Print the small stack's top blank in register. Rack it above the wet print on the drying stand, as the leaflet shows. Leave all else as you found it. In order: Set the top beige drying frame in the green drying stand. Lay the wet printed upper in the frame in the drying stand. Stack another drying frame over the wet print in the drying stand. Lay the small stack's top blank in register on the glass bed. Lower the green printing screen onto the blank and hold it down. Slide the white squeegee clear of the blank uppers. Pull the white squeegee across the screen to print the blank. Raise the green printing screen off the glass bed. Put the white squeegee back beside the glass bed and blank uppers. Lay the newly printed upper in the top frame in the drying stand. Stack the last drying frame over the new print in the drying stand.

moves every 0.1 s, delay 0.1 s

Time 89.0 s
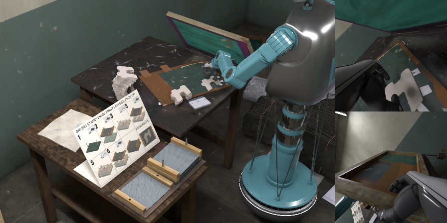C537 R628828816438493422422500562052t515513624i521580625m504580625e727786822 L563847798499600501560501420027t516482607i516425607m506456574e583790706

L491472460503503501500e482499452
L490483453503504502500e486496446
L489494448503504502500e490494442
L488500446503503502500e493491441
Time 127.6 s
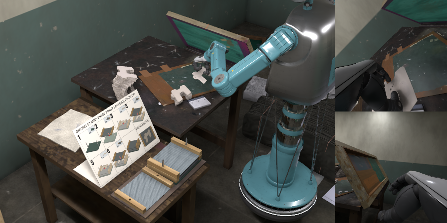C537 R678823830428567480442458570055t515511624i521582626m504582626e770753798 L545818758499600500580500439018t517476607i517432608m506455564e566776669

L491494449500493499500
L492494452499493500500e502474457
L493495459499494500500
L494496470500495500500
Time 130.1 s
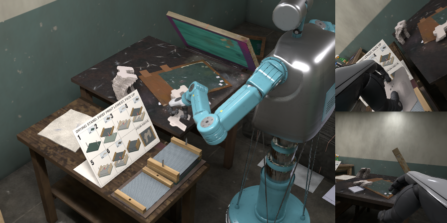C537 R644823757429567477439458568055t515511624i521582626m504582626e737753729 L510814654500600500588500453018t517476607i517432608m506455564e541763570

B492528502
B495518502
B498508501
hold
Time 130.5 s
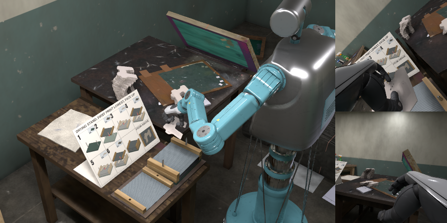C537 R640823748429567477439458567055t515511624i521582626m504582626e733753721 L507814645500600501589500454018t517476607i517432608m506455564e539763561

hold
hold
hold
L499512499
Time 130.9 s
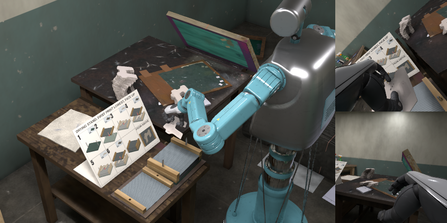C537 R640823749429567477439458567055t515511624i521582626m504582626e733753721 L507814646500600500589500454018t517476607i517432608m506455564e539763561

L499524499
L499537497500499500500
L498545497
L498550496
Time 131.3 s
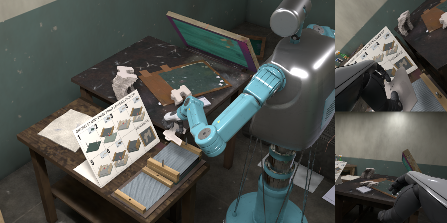C537 R640823749429567477439459567055t515511624i521582626m504582626e733753721 L506829645500600500589500455018t517476607i517432608m506455564e541768562

L498551497
L498550497500499500500
L498547497
L499538497e507514509
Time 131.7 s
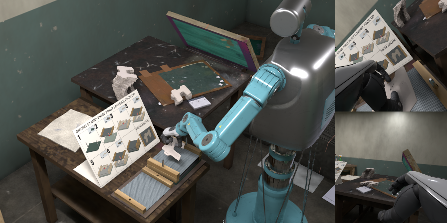C537 R640823749429567477439459567055t515511624i521582626m504582626e733753721 L505850643501600500589499455018t517476607i517432608m506455564e546777565

L499528499
L500520500
L500515500
L500508500
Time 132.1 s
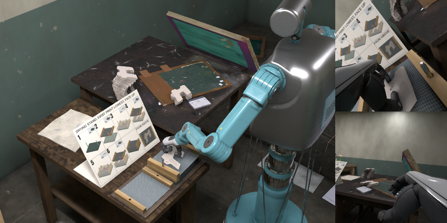C537 R640823749429567477439459567055t515511624i521582626m504582626e733753721 L505859643500600500589500455018t517476607i517432608m506455564e548781568

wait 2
Lt499499499i500503499
Lt500500501i500501500
Lt500501500i500499500
Lt500502500i500498500
Lt500503500i500497500
Lt499504500i499496500
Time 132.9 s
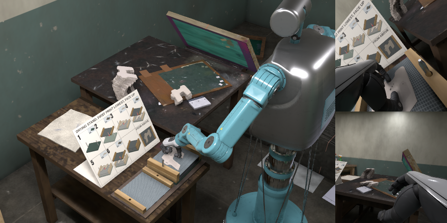C537 R640823749429567477439459567055t515511624i521582626m504582626e733753721 L505860643500600500589500455020t517477606i517431607m506455564e548781569

Lt498507501i499492501m500501504
Lt497506500i498491500m500500506
Lt498505500i499492501m500500506
Lt499504500m500500506
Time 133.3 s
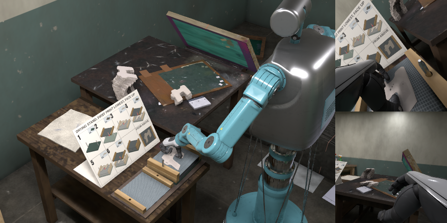C537 R640823749429567477439459567055t515511624i521582626m504582626e733753721 L505860643500600500589500455029t515483607i516423607m506456570e548781569

L500497499t501503500m500501504
L501489499t501499500i500501500m500501503
L500476500t502492498i501507498m500500499
L500465500t501486497i502513496m500500497
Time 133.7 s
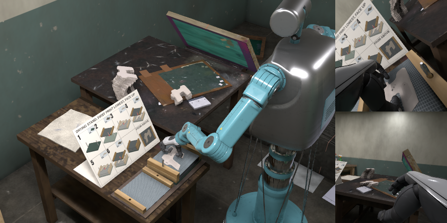C537 R640823749429567477439459567055t515511624i521582626m504582626e733753721 L505855643500600500589500455028t516483607i516423607m506457573e547779567

L499458500t500498500i500502500m500500501
L500455500500500500500t500504501i499497502
L500460500
L500471500e492485494
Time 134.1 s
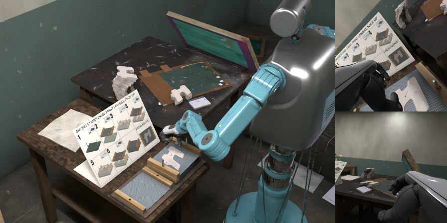C537 R640823749429567477439459567055t515511624i521582626m504582626e733753721 L505837643500600500590500455025t516481606i516425608m506457574e544771562

L500483500i500499500e494490497
Le497495499
L500499500
hold
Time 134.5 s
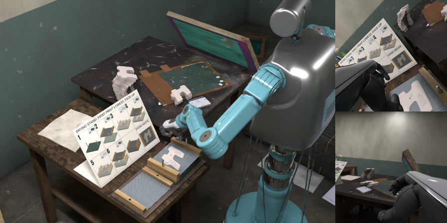C537 R640823749429567477439459567055t515511624i521582626m504582626e733753721 L505833643500600500590500455026t516482607i516424608m506457574e542769561

hold
hold
hold
L500500501
L500500502
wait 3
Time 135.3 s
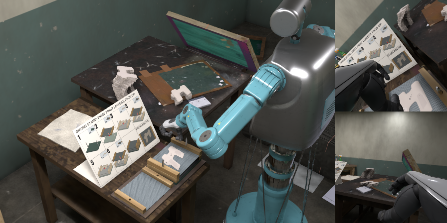C537 R640823749429567477439459567055t515511624i521582626m504582626e733753721 L505833643500600500590500455027t516482607i516424608m506457574e542769562

Lt500501501i500499502m500500501
Lt501505508i500493510m499499511
Lt502515515i501482516m498486534
Lt500524516i503476514m498463547
Lt497524509i504482507m499442538
Lt500516501i504492501m500456518
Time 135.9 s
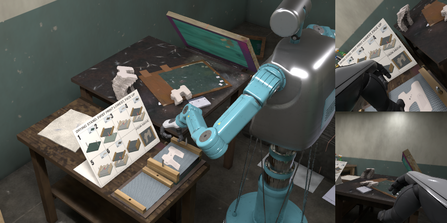C537 R640823749429567477439459567055t515511624i521582626m504582626e733753721 L505833643500600500590500455067t517501624i518401625m504436616e542769562

Lt499507498i503495499m500474502
Lm500487499
hold
hold
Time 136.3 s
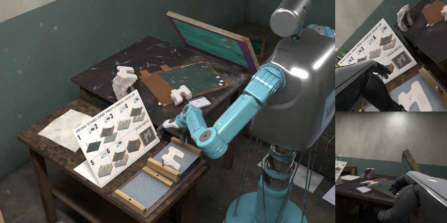C537 R640823749429567477439459567055t515511624i521582626m504582626e733753721 L505833643500600500590500455096t516511623i521394624m504397625e542769562

hold
L494499491501494500500t500492501i500506501m500503500
L487499480501489499500t500486501i500512501m500509500
L482498473502485498500t500483501i500516501m500513500
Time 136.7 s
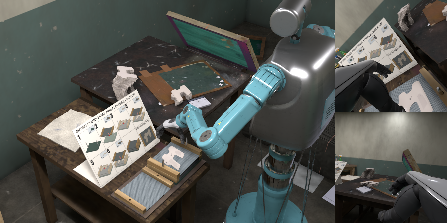C537 R640823749429567477439459567055t515511624i521582626m504582626e733753721 L503833641500600501592500460096t516508623i521398625m504395625e543767560

L480498470502483498500t500485500i500513500m500513500
L479498468502482498500t500486500i500513500m500513500
L479499468502482498500t500487500i500513500m500512500
L479498469502481498500t500495500i500511500m500512500
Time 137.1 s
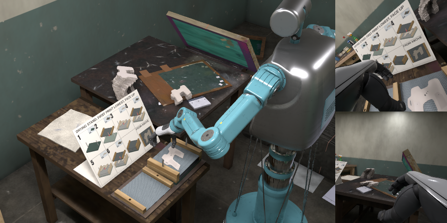C537 R640823749429567477439459567055t515511624i521582626m504582626e733753721 L495832628503600505599498484061t516489624i521415625m504412625e543762555

L479498469502481498500t500497500i500505500m500511500
L479499468502482498500t500497500i500503500m500505500
L479501469502482498500m500504500
L479503469502482498500t500494500i500506500m500501500
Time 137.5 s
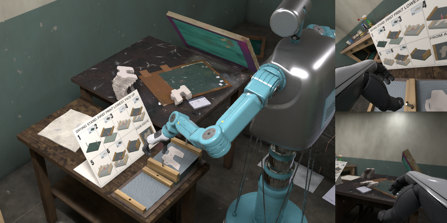C537 R640823749429567477439459567055t515511624i521582626m504582626e733753721 L486831615504600509599495511046t516484624i521424625m504423625e543759553

L479505468502482498500t500500501i500501500m500502500e498495499
L479508468502482498500t500494500i500504500m500502500
L480511469502482498500t500501500i500498500m500501500
L480514470502482498500
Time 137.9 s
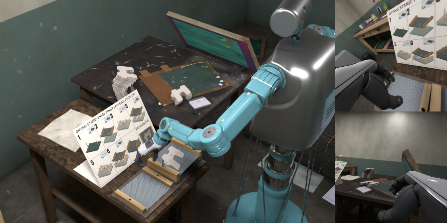C537 R640823749429567477439459567055t515511624i521582626m504582626e733753721 L477834602505599513593491537039t516480624i521427625m504425625e543758553

L479516469502482498500
L479520469502482498500
L480523469501482499500
L480524469501482499500
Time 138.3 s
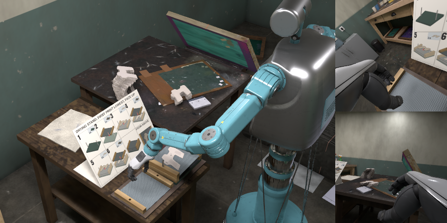C537 R640823749429567477439459567055t515511624i521582626m504582626e733753721 L468842589504598518579486559041t515481624i521425625m504425625e543764557

L481522470502483499500
L484518477501486499500
L489513484500490499500
L494507492
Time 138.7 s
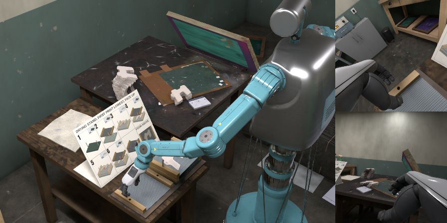C537 R640823749429567477439459567055t515511624i521582626m504582626e733753721 L461850578502598521564482575042t515481624i521425625m504425625e540770566

hold
L500500499
hold
hold
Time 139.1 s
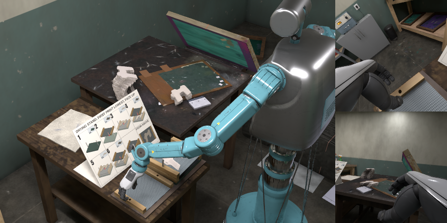C537 R640823749429567477439459567055t515511624i521582626m504582626e733753721 L460851577502598521562483577042t515481624i521425625m504425625e540771567

L500511500
L501522500
L501526501
L500523500
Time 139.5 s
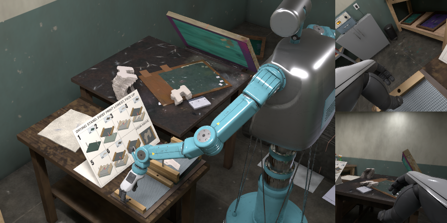C537 R640823749429567477439459567055t515511624i521582626m504582626e733753721 L460857577502598521562482577042t515482624i521425625m504425625e539774572

L500519500
L500515500
L500509500
hold
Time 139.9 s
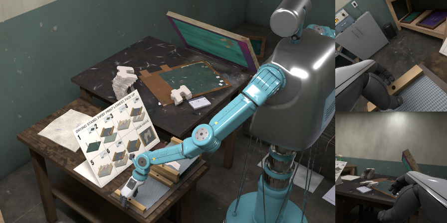C537 R640823749429567477439459567055t515511624i521582626m504582626e733753721 L460865577502598521562482576042t515482624i521425625m504425625e538777579

hold
hold
Lt500495500i500505500m500505500
hold
Li500505500
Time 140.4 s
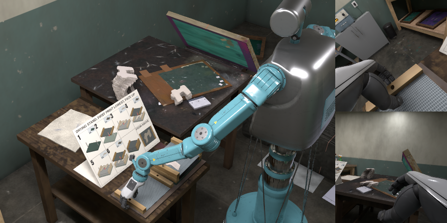C537 R640823749429567477439459567055t515511624i521582626m504582626e733753721 L460865577502598521562483576037t515480624i521427625m504427625e538777579

Lt500496500i500505500m500505500
Lt500497500i500505500
Lt500497500i500505500m500504500
Lt500496500i500505500m500505500
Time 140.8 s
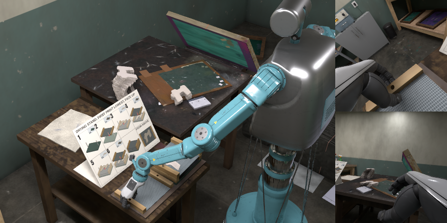C537 R640823749429567477439459567055t515511624i521582626m504582626e733753721 L460865577502598521562483577027t516475624i521433625m504433625e538777579

Li500505500
Lt499496500i500499500m500505500
Lt499499500i500498500m500501500
Lt500493498i500505498m500502499
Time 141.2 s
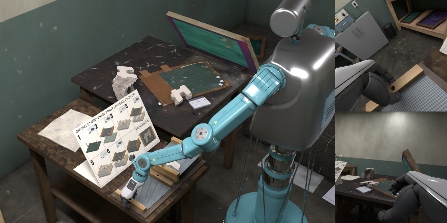C537 R640823749429567477439459567055t515511624i521582626m504582626e733753721 L460865577502598521562483577021t515472624i521436626m504437626e538777579

Lt501486496i499512497m500504498
Lt502480494i499515496m500507497
Lt502481494i499513496
Lt502480494i500513496m500508498
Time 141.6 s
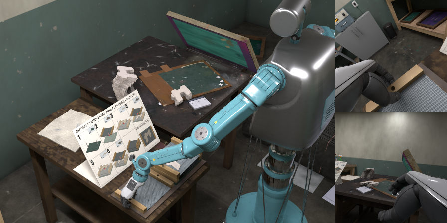C537 R640823749429567477439459567055t515511624i521582626m504582626e733753721 L460865577501598521562483577018t515471624i521439625m504438625e538777579

hold
L500494500501499500500m500507497
L500483500502499499500
L499469499502500498500
L500458500e502478466
L500452500
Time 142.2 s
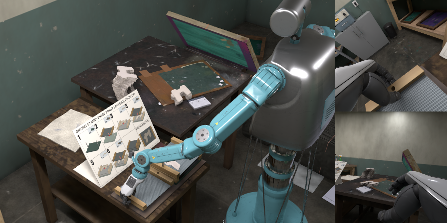C537 R640823749429567477439459567055t515511624i521582626m504582626e733753721 L460856576502597522561481577018t515471624i522439625m504438625e539772568

L501450500
L505455506
L514464517
L523477528501499499500
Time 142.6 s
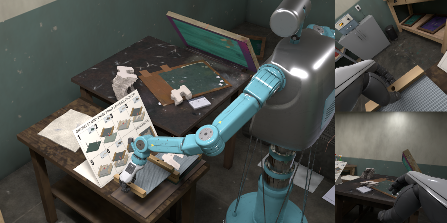C537 R640823749429567477439458567055t515511624i521582626m504582626e733753721 L462837578502598522561481577018t515471624i522439625m504438625e541762558

L529491535
L532500538501499499500
L533503540501499499500
L534503540501499499500
